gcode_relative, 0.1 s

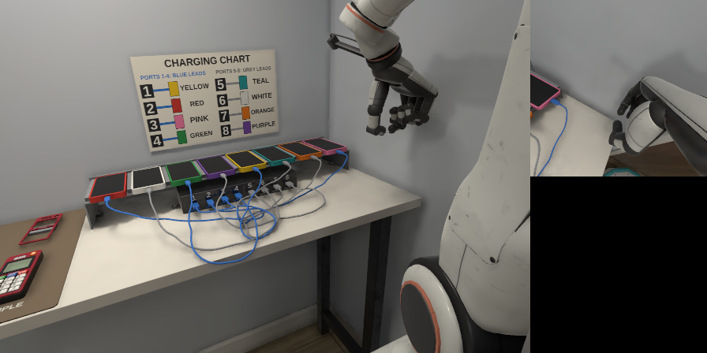R 467 -269 163, 16 1 -99, 4 -100 0, 4, tips 24 48 155, 25 85 157, 9 61 105, -14 57 94, -30 55 84. Base. Camera -71 268 343, 87 -34 -36, -39 -92 -7

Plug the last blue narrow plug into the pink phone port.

M2
